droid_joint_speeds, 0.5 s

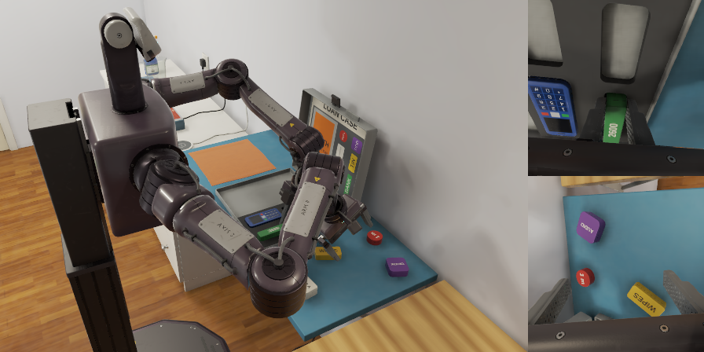R joints 66 72 -60 123 -78 -24 35, 498 -288 944, 50 0 -87, -86 -15 -49, 110. L joints 101 -9 -120 68 -67 42 -9, 427 -73 853, -36 -2 -93, 6 -100 0, 23. Torso joints 685. Base. Camera -62 -966 1700, 35 75 -55, 91 -42 0

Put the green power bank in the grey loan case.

[0.00, 0.00, 0.00, 0.00, 0.00, 0.00, 0.00, 0.00, -0.02, -0.01, -0.01, -0.02, 0.01, 0.00, -0.01, 0.65, 0.000, 0.000, 0.000, 0.000]
